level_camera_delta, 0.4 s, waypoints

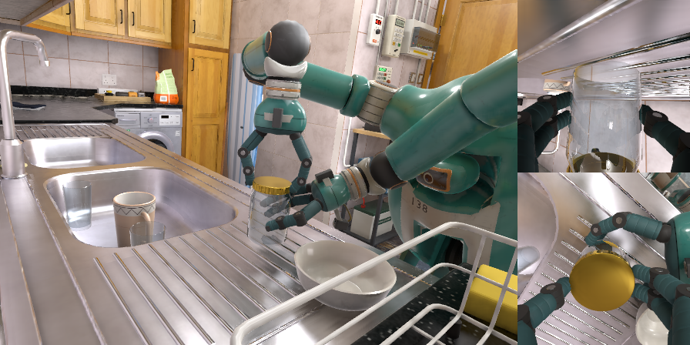R 42 171 579, 0 100 -1, 98 0 -18, 64, tips 0 -43 145, 12 38 146, -12 38 146. L 45 240 582, -89 45 -4, 4 0 -100, 67, tips 0 44 145, 12 -39 147, -12 -41 147. Camera 417, 2 26 96, 100 -9 0

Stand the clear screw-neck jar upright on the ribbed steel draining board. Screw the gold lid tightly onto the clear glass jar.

R500502499500543500485t500525496i500481497m500481497 L499500500500499500485t500475496i500520497m500521497
